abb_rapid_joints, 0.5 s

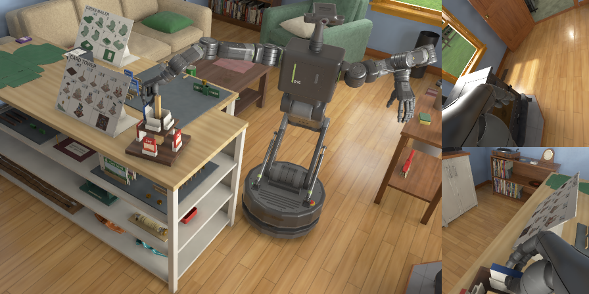R joints 109 58 -98 61 57 -74 107, 632 -592 223, 49 5 -87, -1 -100 -6, 7, tips 15 33 124, 24 55 126, 6 56 125, -11 43 56, -22 41 51. L joints 61 124 -25 135 98 -78 56, 276 428 293, 0 0 -100, -86 -50 0, 96, tips 15 12 123, 21 -106 124, 4 -106 125, -13 -107 122, -28 -104 102. Torso joints 233. Base. Camera 1966 259 1183, -75 -27 -60, -39 92 7
T_ROB_R: MoveAbsJ [109.3,58.0,-98.0,60.9,57.4,-74.1,107.0], vmax, fine, tool0;
T_ROB_R: g_MoveTo 7.5;
T_ROB_R: Set_thumb [14.9,32.9,124.4];
T_ROB_R: Set_index [24.1,55.0,125.5];
T_ROB_R: Set_middle [6.3,55.8,124.8];
T_ROB_R: Set_ring [-10.5,42.9,55.9];
T_ROB_R: Set_little [-21.9,41.5,51.2];
T_ROB_L: MoveAbsJ [60.7,124.2,-25.2,134.8,97.9,-77.7,56.0], vmax, fine, tool0;
T_ROB_L: g_MoveTo 96.0;
T_ROB_L: Set_thumb [15.0,12.0,123.1];
T_ROB_L: Set_index [21.1,-105.7,124.2];
T_ROB_L: Set_middle [4.0,-106.2,125.3];
T_ROB_L: Set_ring [-12.5,-106.9,121.5];
T_ROB_L: Set_little [-28.1,-104.4,102.2];
Set_torso [233.3];
Set_base [0.0,0.0,0.0];

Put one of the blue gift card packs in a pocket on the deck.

T_ROB_R: MoveAbsJ [109.3,58.0,-98.0,60.9,57.4,-74.1,106.9], vmax, fine, tool0;
T_ROB_R: g_MoveTo 14.8;
T_ROB_R: Set_thumb [14.8,29.0,124.7];
T_ROB_R: Set_index [24.1,58.9,125.7];
T_ROB_R: Set_middle [6.5,59.8,125.2];
T_ROB_R: Set_ring [-10.7,43.2,55.5];
T_ROB_R: Set_little [-21.1,40.6,52.0];
Set_base [-0.2,-0.2,0.0];
